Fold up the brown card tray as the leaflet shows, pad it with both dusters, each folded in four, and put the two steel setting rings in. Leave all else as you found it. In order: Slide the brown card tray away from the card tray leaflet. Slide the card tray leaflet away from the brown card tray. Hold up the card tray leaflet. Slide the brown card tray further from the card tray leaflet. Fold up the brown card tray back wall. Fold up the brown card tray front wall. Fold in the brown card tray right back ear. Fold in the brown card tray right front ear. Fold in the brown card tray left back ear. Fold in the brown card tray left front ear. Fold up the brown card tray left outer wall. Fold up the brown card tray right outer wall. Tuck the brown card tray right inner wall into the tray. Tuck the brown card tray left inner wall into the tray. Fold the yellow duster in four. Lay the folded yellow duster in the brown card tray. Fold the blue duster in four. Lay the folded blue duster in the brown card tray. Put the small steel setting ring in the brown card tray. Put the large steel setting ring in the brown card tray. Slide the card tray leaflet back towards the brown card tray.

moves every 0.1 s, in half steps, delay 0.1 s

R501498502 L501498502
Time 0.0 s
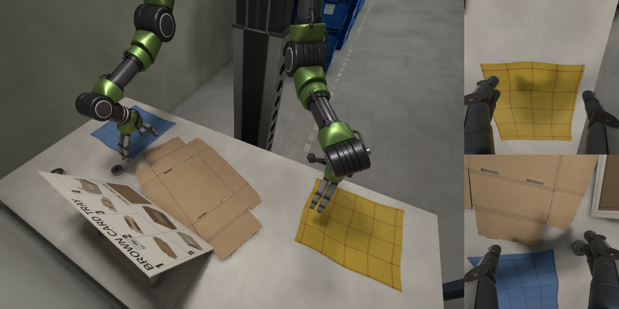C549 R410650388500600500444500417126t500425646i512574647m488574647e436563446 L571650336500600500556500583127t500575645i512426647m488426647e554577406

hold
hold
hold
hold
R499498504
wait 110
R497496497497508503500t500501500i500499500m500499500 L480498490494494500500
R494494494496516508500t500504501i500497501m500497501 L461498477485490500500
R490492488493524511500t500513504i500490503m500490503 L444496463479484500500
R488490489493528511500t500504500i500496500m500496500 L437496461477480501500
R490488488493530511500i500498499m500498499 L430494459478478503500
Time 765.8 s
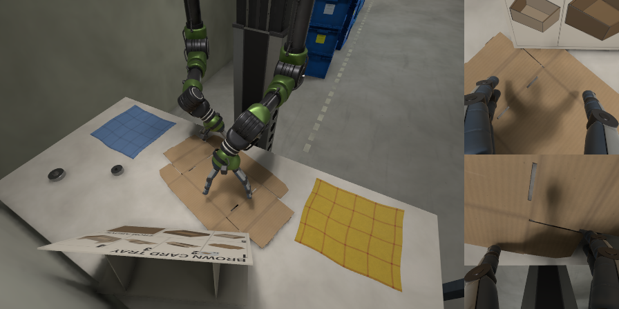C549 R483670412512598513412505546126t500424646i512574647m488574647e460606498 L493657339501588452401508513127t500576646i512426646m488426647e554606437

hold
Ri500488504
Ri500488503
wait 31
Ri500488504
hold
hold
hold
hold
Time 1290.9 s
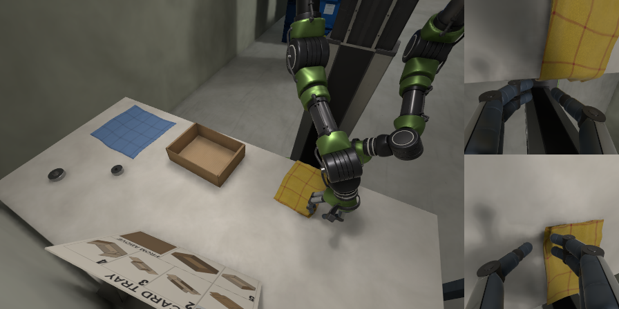C549 R569665323483598511419480555030t500476646i512523647m488523647e554575406 L599665368483598512419479555031t500524646i512477647m488477647e657578422

R505482503492500488500t500497500i500503500m500503500 L510480493489500485500t500503500i500497500m500498500
R503478510493500490500t500498500 L509476495489500485500m500498500
R504472511493500490500t500498500i500502500m500502500 L506472494489500487500i500498500m500497500
R504468518493500490500 L504468492489500487500
R504466520493500492500t500498500i500502500m500502500 L502466493491500486500t500502500i500498500m500498500
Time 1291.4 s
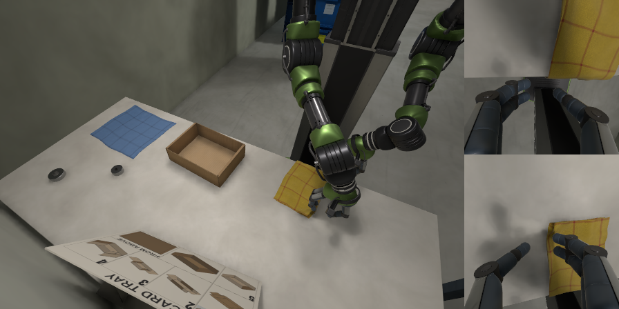C549 R570660324492600506418490556036t500473646i512526647m488526647e552579414 L601660365494600504417493556037t500527646i512474647m488474647e662576422

R503462524493500492500 L502464493491500486500
R503460529495500491500t500498500i500502500m500502500 L500460494489500487500t500502500i500498500m500498500
R500456532494500489500 L498456494489500487500
R498458532495500491500 L496456495489500487500
R499468523496500493500 L497468497493500490500
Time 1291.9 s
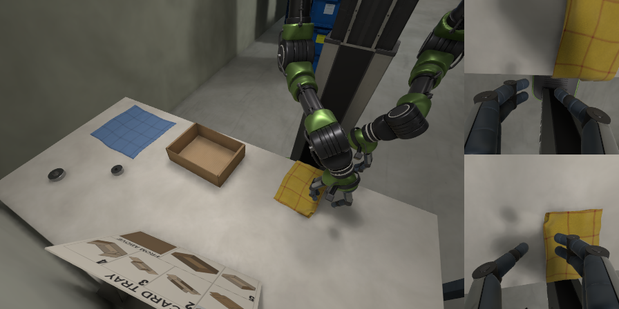C549 R571652330499600501417499556041t500471646i512528647m488528647e551583424 L602652363505600497417506556041t500529646i512472647m488472647e668576420

hold
R500496506
hold
hold
R501498502
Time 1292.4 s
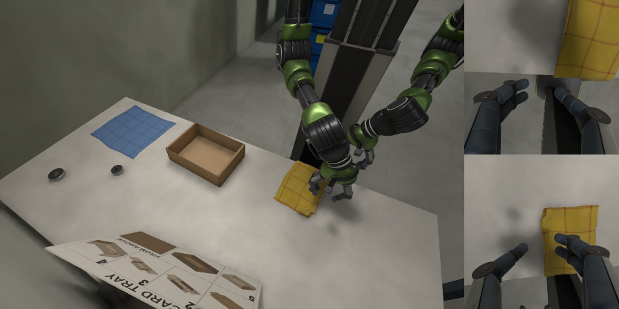C549 R571650331500600500417500556041t500470646i512528647m488528647e550583427 L601650363507600495418509556041t500529646i512472647m488471647e669576418

R490492507t500499500i500501500m500501500 L497496499499506503500t500502500i500498500m500498500
R460480519497500503500 L494488489497518509500
R429466533495500504500 L490480480493528517500t500503500i500497500m500497500
R411460543493500504500 L488474476490536522500
R409458545493500504500t500499500i500501500m500501500 L486474475490538522500t500503500i500497500m500497500
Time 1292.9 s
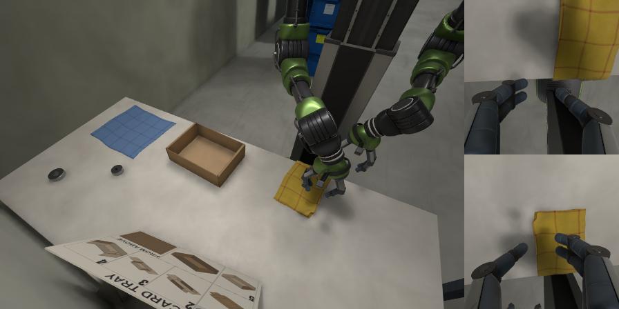C549 R561645335499600497417500556042t500470646i512529647m488529647e549585433 L600647360498600491426504567046t500532646i512469647m488469647e666576420

R412458547494500506500 L486474475490538522500
R416460546494500506500t500498500i500502500m500502500 L487476473490538522500t500503500i500497500m500497500
R418462545494500506500 L488478475490538522500
R422464544494500506500 L488480475490538522500t500503500i500497500m500497500
R423468543495500506500 L489482478490538522500
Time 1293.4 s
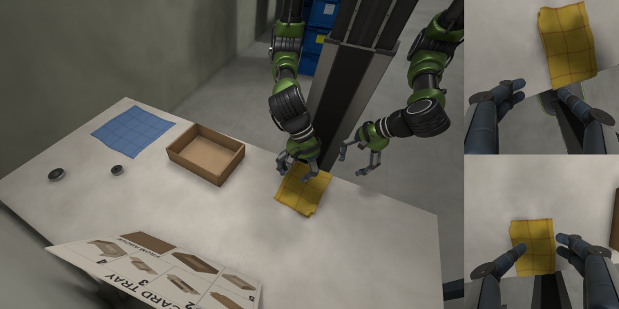C549 R544637344496600492417501556046t500468646i512531647m488531647e548586442 L597642354480597487445500584053t500535646i512466647m488466647e660577421

R427470542495500506500t500499500i500501500m500501500 L490486480488538523500t500503500i500496500m500497500
R429472541494500506500 L490490480488538523500
R434476542494500506500t500499500i500502500m500501500 L490494482485536519500t500502500m500498500
R438480543494500506500 L489498485478528509500
R444484541495500506500 L489500487466518500500t500502500i500499500m500498500
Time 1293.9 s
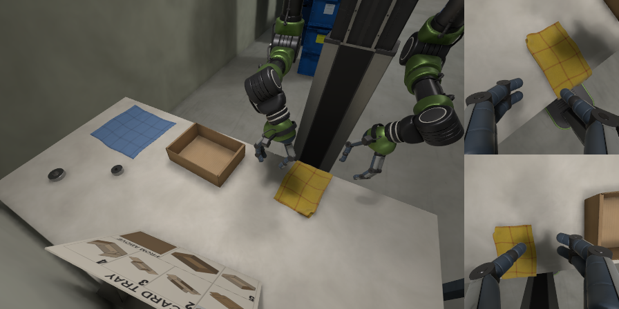C549 R526631353492599487417501556048t500467646i512532647m488532647e549586449 L594640349460590486473503596060t500539646i512462647m488463647e654579419

R448486542495500506500 L488500489461512496500
R450488541495502504500 L488500489458510494500
R450490541495502504500 L489500491456510495500
R450490541 L488500489456510495500i500499500
R452490540497500505500 L489500491456510495500
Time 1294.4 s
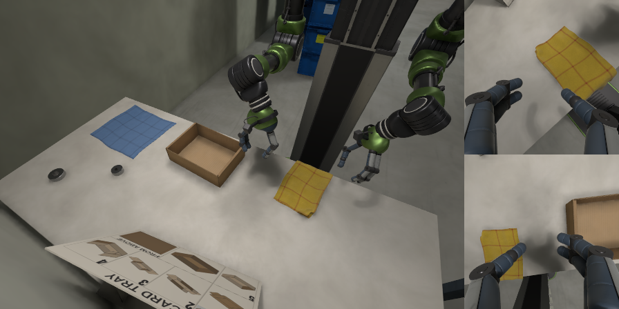C549 R514628361489598483418501557048t500467646i512533647m488532647e551586453 L591640346462584462482534592062t500540646i512462647m488461647e663576421

R454492540497500505500 L486500490456510495500t500501500i500498500m500499500
R456492541495500506500 L487502492458510494500
R458492540495500504500 L487502493458510494500t500501500m500498500
R461492542495500504500 L487502493459510496500
R462494539 L488502495457510497500t500501500i500499500
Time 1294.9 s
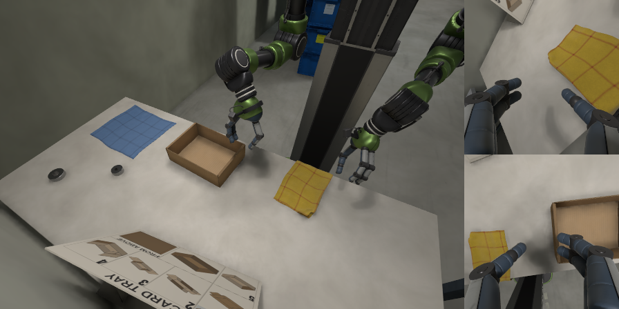C549 R504627370487597479417501556049t500467646i512533647m488532647e554586455 L588640343462570440491562578064t500541646i512460647m488460647e676574417

R463494541497500503500 L487504493457510497500
R465494541497500505500 L488506495456510495500t500502500i500498500m500499500
R469494541495500506500 L488506495458510494500
R471496541 L487506498458510494500
R473496540495500504500 L487506498458510494500
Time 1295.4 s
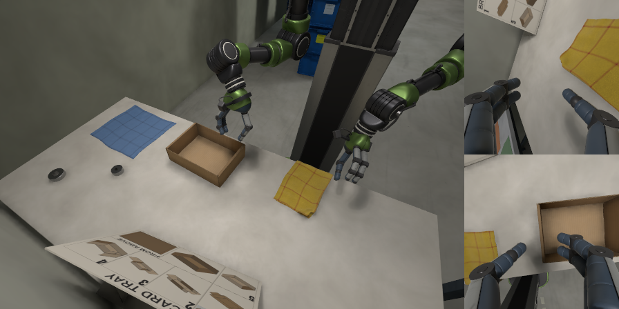C549 R497625378484596476417500556049t500467646i512533647m488532647e557585456 L585641341459550424500583555067t500543646i512459647m488459647e684573405

R475496539 L487506498456510495500i500499500m500499500
R479498540495500504500 L489506497456510495500
R481498540 L487508500457512497500t500501500i500499500m500498500
R484498541497500503500 L488508502459512496500
R488498535497500503500 L490508503465510496500
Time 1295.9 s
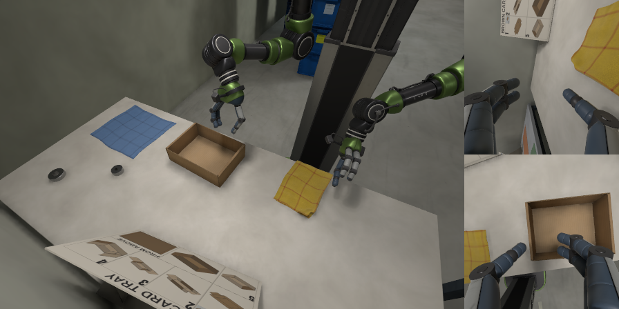C549 R492625387482595473417501556049t500467646i512533647m488532647e560585456 L582642340453525415506597525069t500543646i512458647m488458647e684575392

L494504502476506497500
R497500509
hold
hold
hold
B498499500
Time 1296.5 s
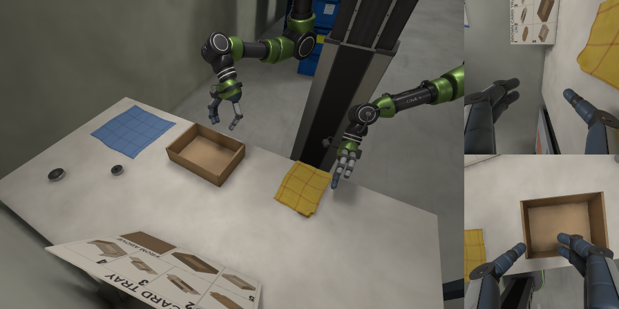C549 R491625389481594472417500556049t500467646i512533647m488532647e561585456 L581643340451517414508599515070t500544646i512458647m488457647e683576389

B490496500
B478490500
B465484500
B454479500
B446476499
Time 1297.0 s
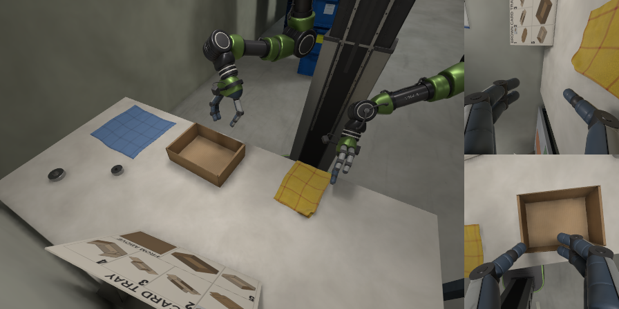C549 R492625397481594472417500556049t500467646i512533647m488532647e563585465 L583643347452518414508598516070t500544646i512458647m488457647e685576397

R501498508 B443475499
B444475500
B448476500
B455479500
B465484499
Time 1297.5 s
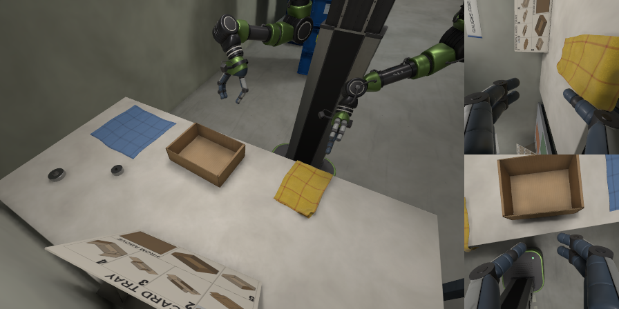C549 R498625433481594472417500556049t500467646i512533647m488532647e569585501 L589642383451517414508599515070t500544646i512458647m488457647e691576434

B477490500
hold
hold
hold
hold
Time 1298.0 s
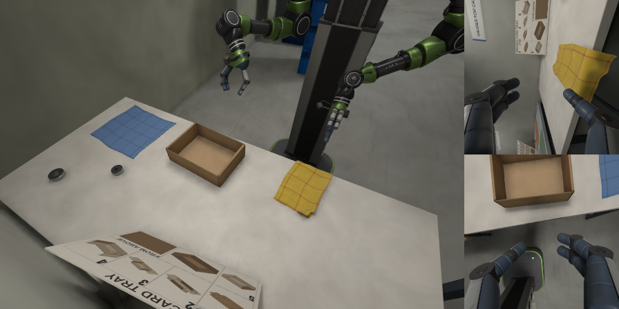C549 R500625441481594472417500556049t500467646i512533647m488532647e570585507 L590643392451517414508599515070t500544646i512458647m488457647e692576440

hold
hold
hold
hold
hold
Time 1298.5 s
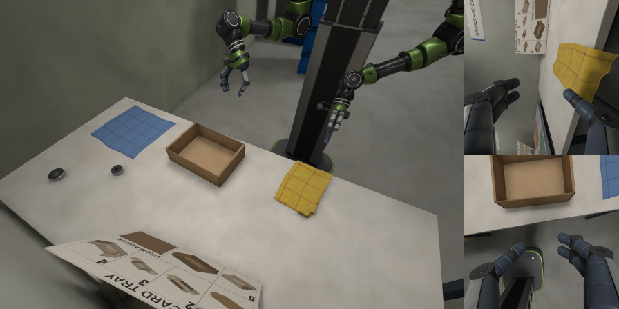C549 R500625441481594472417500556049t500467646i512533647m488532647e570585507 L590643392451517414508599515070t500544646i512458647m488457647e692576440

hold
hold
hold
hold
L501514502
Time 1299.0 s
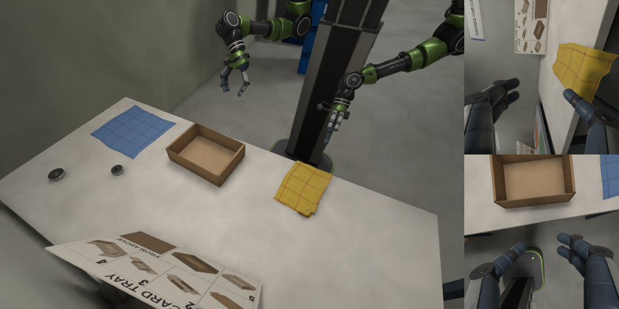C549 R500625440481594472417500556049t500467646i512533647m488532647e570585507 L590643391451517414508598515070t500544646i512458647m488457647e692576440

L500528500
L499546496
L499554496
L496562495
L497568497
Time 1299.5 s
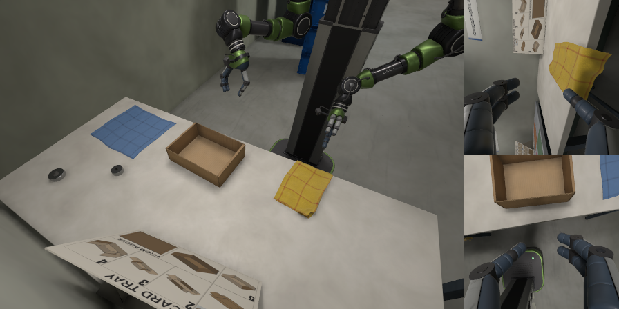C549 R500625441481594472417500556049t500467646i512533647m488532647e570585507 L590651391451517414508599515070t500544646i512458647m488457647e687578440

L497572497
L497574497
L497572497
L499572496
L499568496
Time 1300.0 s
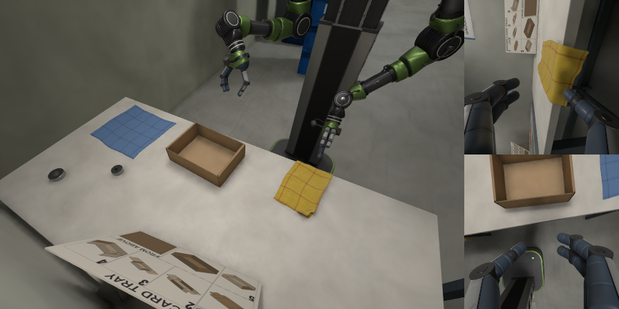C549 R500625441481594472417500556049t500467646i512533647m488532647e570585507 L589667389451517414508599514070t500544646i512458647m488457647e677582440

L499562496
L497554497
L497546499
L500530500
hold
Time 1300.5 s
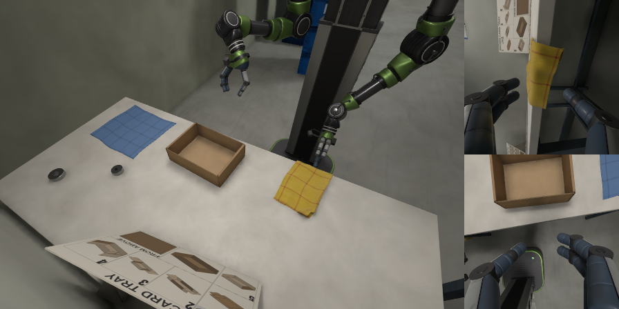C549 R500625441481594472417500556049t500467646i512533647m488532647e570585507 L588678388451517414508599514070t500544646i512458647m488457647e667584440

hold
hold
hold
hold
L488498481
L475498462
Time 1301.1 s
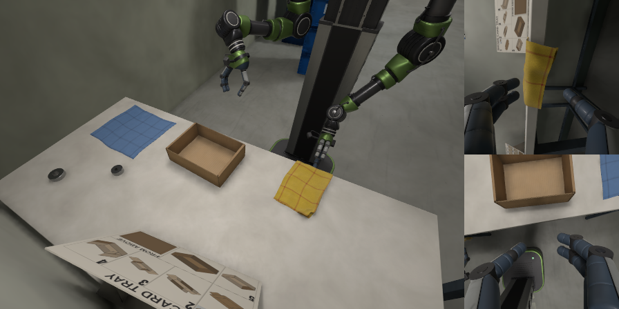C549 R500625441481594472417500556049t500467646i512533647m488532647e570585507 L588680388451517414508599515070t500544646i512458647m488457647e665585440

L465496450
L468496451
L473496460
L477496467
L485494478
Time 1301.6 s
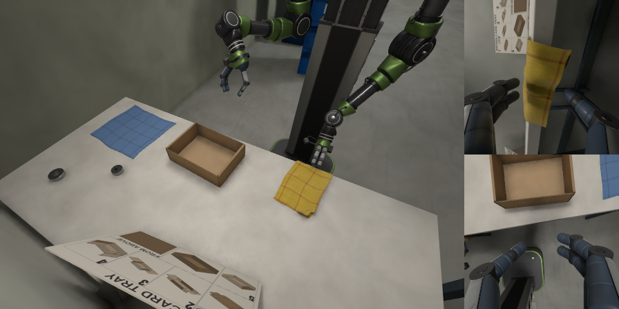C549 R499625441481594472417500556049t500467646i512533647m488532647e570585507 L582680378451517414508599515070t500544646i512458647m488457647e658585441

L491492486
L496488495t500496500i500503500m500503500
L500486500t500497500
L503482503t500496500
L504480505i500503500m500503500
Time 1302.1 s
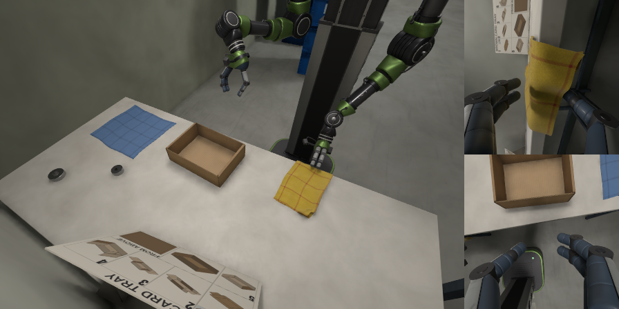C549 R500625441481594472417500556049t500467646i512533647m488532647e570585507 L580677376451517414508598515064t500541646i512460647m488459647e659585442

L506480506t500497500
L507482508t500493499i500506499m500506499
L504482507t500499500i500501500m500501500
L507484508t500495499i500504499m500504499
L506484506t500494499i500505500m500505500
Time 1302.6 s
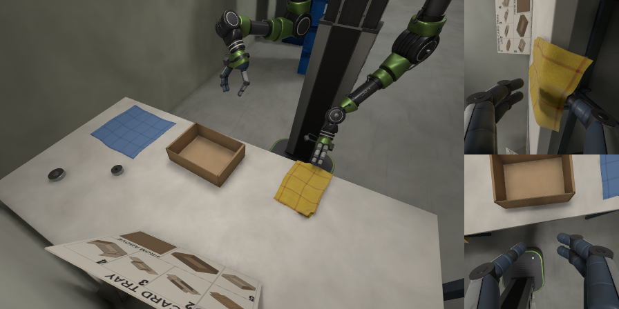C549 R500625441481594472417500556049t500467646i512533647m488532647e570585507 L581673378451517414509598515056t500536645i512464646m488464646e664585443

L504486507t500493499i500506500m500506500
L504488507t500493499i500506500m500506500
L504490507t500497500
L506492505i500501500m500501500
L504494505t500496500i500504500m500504500
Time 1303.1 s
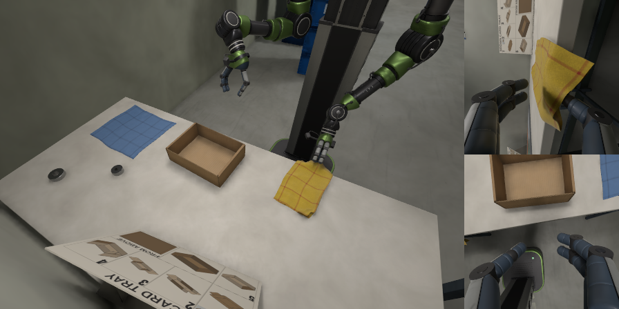C549 R500625441481594472417500556049t500467646i512533647m488532647e570585507 L582671379451517414509598515041t500528645i512471646m488471646e667584444

L503496503t500499500i500501500m500501500
Lt500495499i500505499m500505499
Lt500502501i500500501m500500501
Lt500503501
hold
Li500499500
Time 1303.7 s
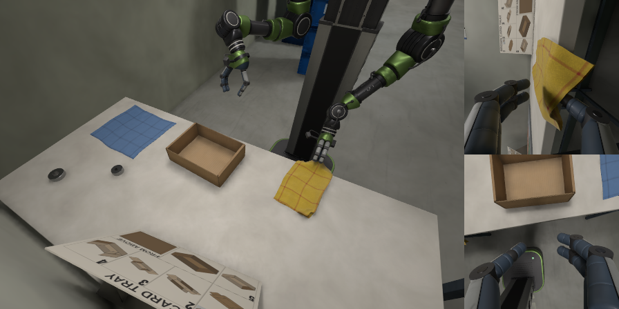C549 R500625441481594472417500556049t500467646i512533647m488532647e570585507 L583671379451517414508599515037t500527645i512473647m488473647e667584444

hold
Lt500498500i500503499m500503499
Lm500504499
L501500504t500499500i500502500m500503500
L501502504t500499500m500501500
Lt500494499i500504499m500504499
L503504501t500495500i500505500m500505500
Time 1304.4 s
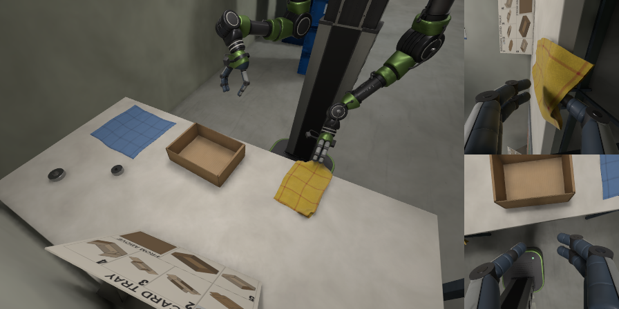C549 R500625441481594472417500556049t500467646i512533647m488532647e570585507 L583671379451517414508598515035t500527645i512475647m488475647e667584444

L503504501
L503506501t500497501i500504501m500504501
L501506502t500496500i500504500m500505500
L501506502t500495500i500505500m500505500
L501506502t500495500i500505500m500506500
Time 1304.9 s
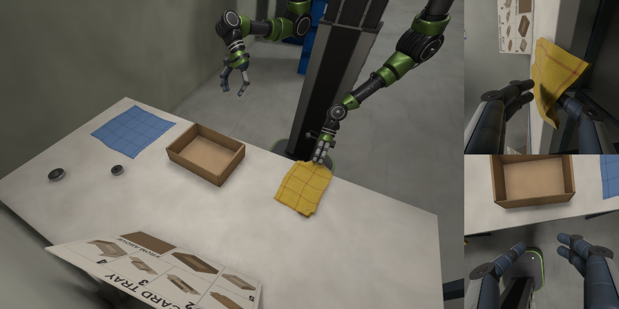C549 R500625441481594472417500556049t500467646i512533647m488532647e570585507 L583672380451517414508599515021t500520645i512482647m488483647e666584443

L501506504t500495500i500505500m500505500
Lt500495500i500505500m500506500
L503504503t500495500i500505500m500506500
L503504501t500495500i500505500m500506500
L503504501t500495500i500505500m500506500
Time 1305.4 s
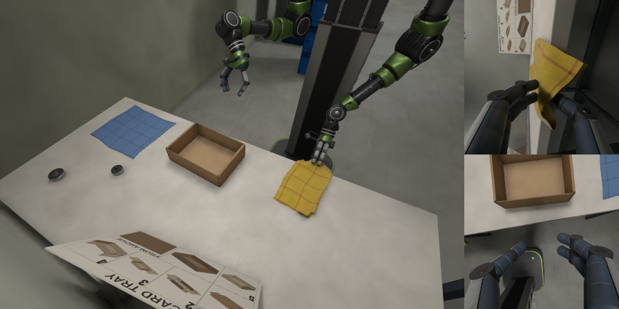C549 R500625441481594472417500556049t500467646i512533647m488532647e570585507 L583673380451517414508599515006t500512645i512489647m488491647e665584443

Lt500495500i500506500m500506500
Lt500495500i500506500m500506500
Lt500494500i500506500m500507499
Lt500497499m500504498
Lt500491496i500507497m500509496
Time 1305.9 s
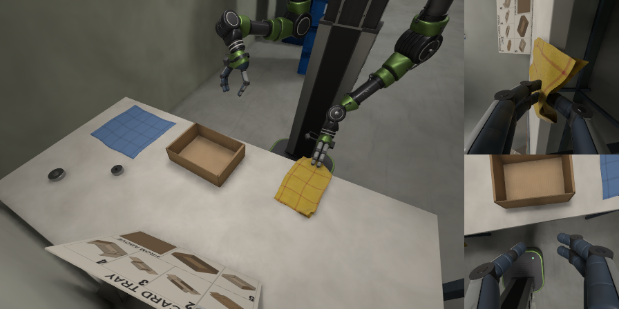C549 R500625441481594472417500556049t500467646i512533647m488532647e570585507 L583674380451517414508599515000t500509647i512494648m488495648e665584443

Lt500485493i500512494m500514494
Lt500481490i500515492m500517492
Li500514493
hold
L502494499501498497500t500482491
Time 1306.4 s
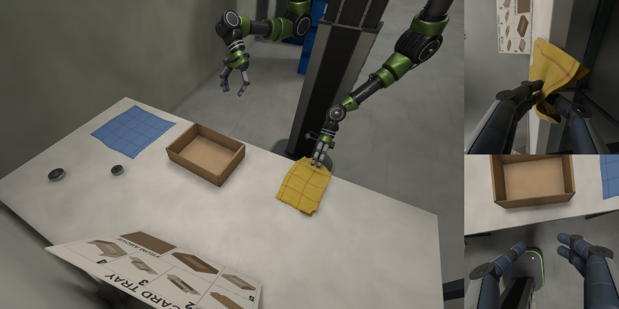C549 R500625441481594472417500556049t500467646i512533647m488532647e570585507 L583674380451517414508599515000t500508646i512495647m488496648e665584443

L499484496507498496500
L496472493514500491500
L492462488520500490500
L489454487523500486500
L489450487527500485500
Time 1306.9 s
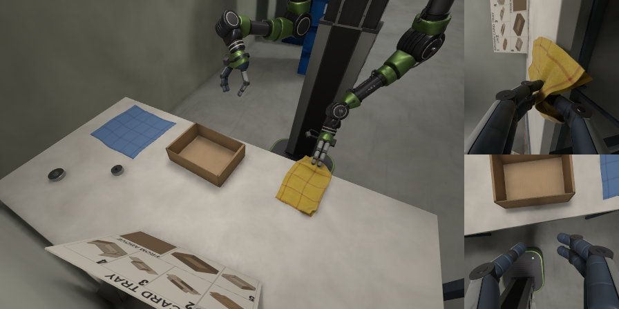C549 R500625441481594472417500556049t500467646i512533647m488532647e570585507 L582669378453527416514596524000t500508646i512495647m488496648e669583446

L487446485529500485500
L487444485531500484500
L486444483530500482500
L486444483530502482500
L486446483528502483500
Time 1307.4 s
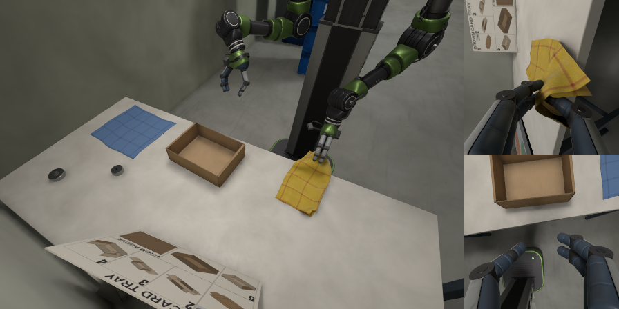C549 R500625441481594472417500556049t500467646i512533647m488532647e570585507 L580658375458551425525586544000t500508646i512495647m488496648e668583449

L489448485527500485500
L489454487525500486500
L492460488521500487500
L493470490516500491500
L496482495
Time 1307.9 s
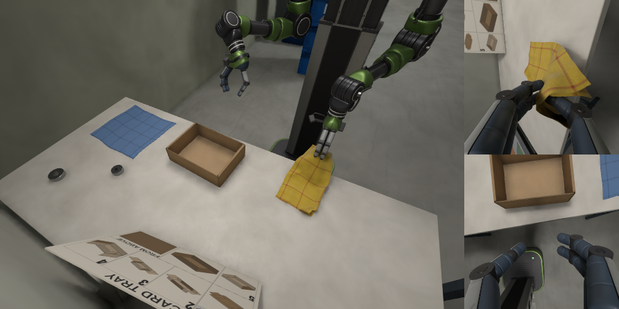C549 R500625440481594472417500556049t500467646i512533647m488532647e570585507 L577649372464568437534573559000t500508646i512495647m488496648e661585446

hold
hold
hold
hold
hold
L496478493504498501500
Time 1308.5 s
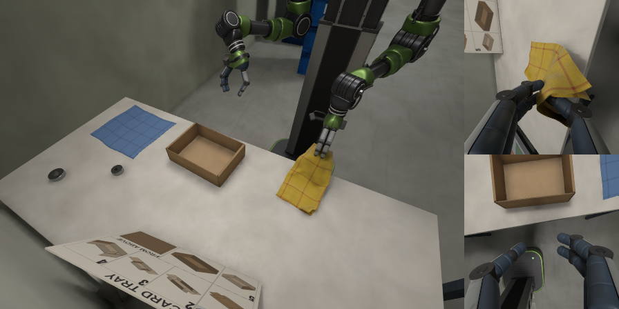C549 R500625441481594472417500556049t500467646i512533647m488532647e570585507 L577647372465570438535571561000t500508646i512495647m488496648e660585446

L491458486508496504500
L485442480510494505500
L485442478510494505500
L483442478510494505500
L483440478511494507500
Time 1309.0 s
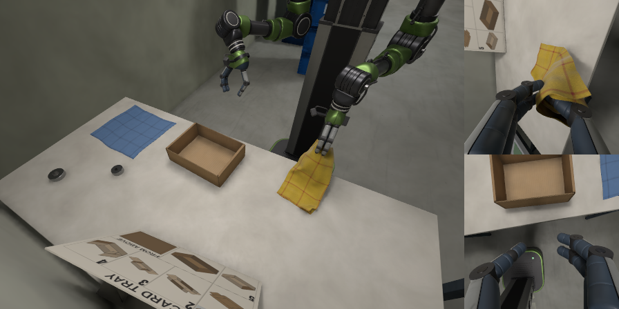C549 R499625440481594472417500556049t500467646i512533647m488532647e570585507 L574638368465573441530568566000t500508646i512495647m488496648e655586443

L483442480511494507500
L483442478511494507500
L483444480510494505500
L481442479511492507500
L478442482512486511500
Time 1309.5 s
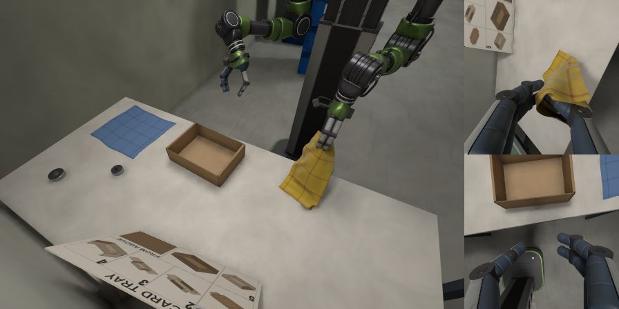C549 R499625440481594472417500556049t500467646i512533647m488532647e570585507 L570626363464576446524564573000t500508646i512495647m488496648e649586437

L475440481514478517500
L469440482514472519500
L466440486515470520500
L463440489515468522500
L463444491515468522500
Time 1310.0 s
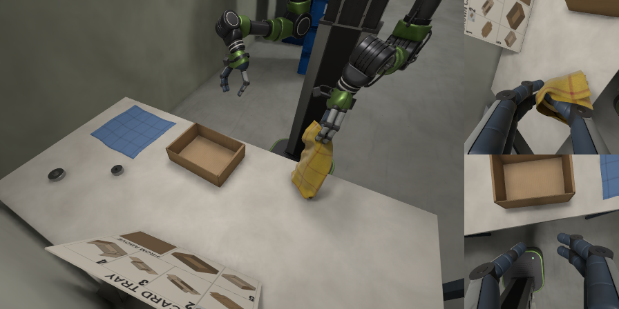C549 R500625440481594472417500556049t500467646i512533647m488532647e570585507 L564613359464577447502558582000t500508646i512495647m488496648e642585431

L467448496515470522500
L470454499515470520500
L474458504519470515500
L477462507526468509500
L477464507530468503500
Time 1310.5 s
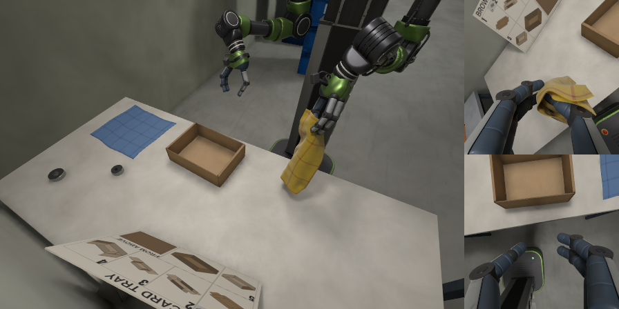C549 R500625441481594472417500556049t500467646i512533647m488532647e571585507 L557603358465578448475545585000t500508646i512495647m488496648e637584426

L478468509532468502500
L478470509532470502500
L480474510532470502500
L482476510532468500500
L486478509532468500500
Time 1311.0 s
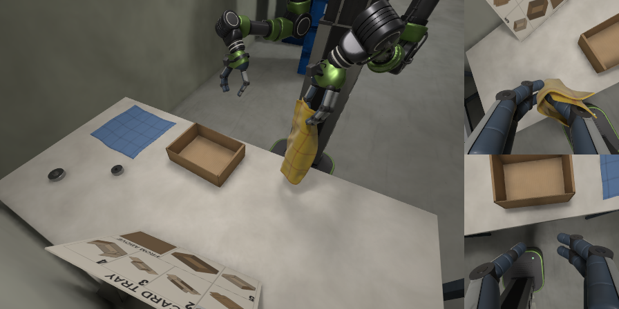C549 R499625440481594472417500556049t500467646i512533647m488532647e571585507 L552597360475589461453524585000t500508646i512495647m488496648e629582419

L488482508527470498500
L490484507524474497500
L492486509522476495500
L492486509519476494500
L495486510519476494500
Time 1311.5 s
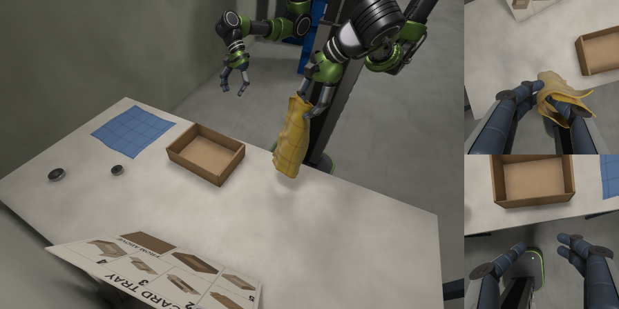C549 R499625441481594472417500556049t500467646i512533647m488532647e571585507 L549593362484595475436509576000t500507646i512495647m488496648e624579414

L495488510519476494500
L499490509521476493500
L499492509520474491500
L501492510518474492500
L503494510519476494500
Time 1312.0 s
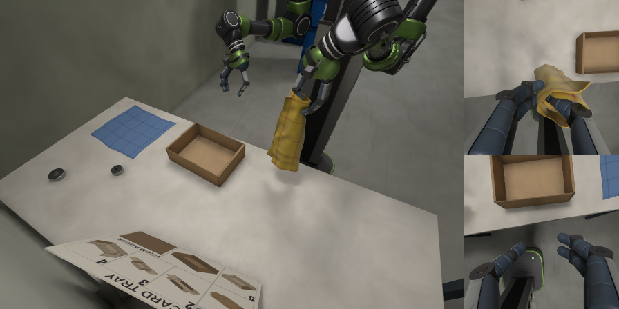C549 R499625441481594472417500556049t500467646i512533647m488532647e571585507 L548591364493599488423502564000t500507646i512495647m488496648e621577411

L504496507
L503496503506492498500
hold
hold
hold
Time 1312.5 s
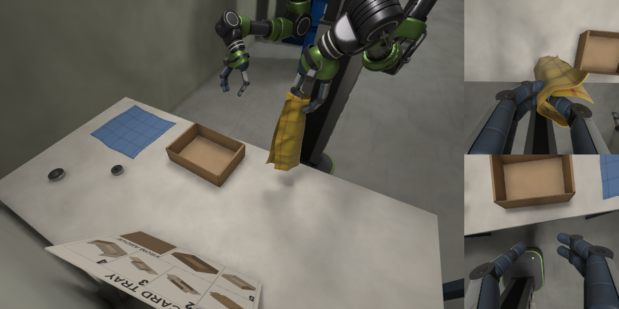C549 R500625441481594472417500556049t500467646i512533647m488532647e571585507 L548591365496600494417500556000t500507646i512495647m488496648e620577410

hold
hold
hold
L505498503
hold
